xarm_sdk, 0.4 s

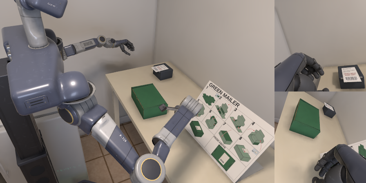R 515 -233 168, 1 0 -100, 57 82 1, 10, tips 15 30 125, 21 57 126, 4 52 126, -13 54 122, -28 90 109. L 650 483 216, 54 -34 -77, -84 -31 -45, 30, tips 15 -24 124, 21 -69 125, 4 -69 126, -12 -70 122, -28 -72 109. Base. Camera -20 -754 881, 41 70 -59, 87 -50 2
right.set_servo_cartesian([515.1, -232.9, 168.4, 179.7, 0.2, 145.4])
right.set_gripper_position(85)
right.move_thumb(15.2, 30.1, 124.6)
right.move_index(21.3, 57.4, 126.1)
right.move_middle(3.9, 51.9, 126.0)
right.move_ring(-12.6, 54.4, 122.1)
right.move_little(-28.2, 90.4, 108.8)
left.set_servo_cartesian([650.1, 483.3, 215.9, -149.6, -26.6, -84.5])
left.set_gripper_position(268)
left.move_thumb(15.0, -24.0, 124.3)
left.move_index(20.6, -69.1, 124.8)
left.move_middle(3.9, -69.4, 125.5)
left.move_ring(-12.3, -70.2, 121.8)
left.move_little(-27.6, -71.8, 109.2)
base.move(0.0, 0.0, 0.0)

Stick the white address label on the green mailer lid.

right.set_servo_cartesian([521.6, -233.4, 165.1, 179.8, -0.1, 145.4])
right.set_gripper_position(0)
right.move_thumb(15.1, 37.9, 124.6)
right.move_index(21.3, 50.8, 125.5)
right.move_middle(3.9, 50.6, 125.0)
right.move_ring(-12.6, 51.1, 122.0)
right.move_little(-27.8, 90.7, 108.9)
left.set_servo_cartesian([657.1, 482.3, 212.0, -150.0, -26.5, -84.4])
left.move_thumb(15.1, -24.4, 123.9)
left.move_index(20.6, -69.2, 124.8)
left.move_middle(3.9, -69.6, 125.6)
left.move_ring(-12.4, -70.1, 121.8)
left.move_little(-27.6, -72.0, 109.6)
base.move(56.5, -2.9, -7.3)
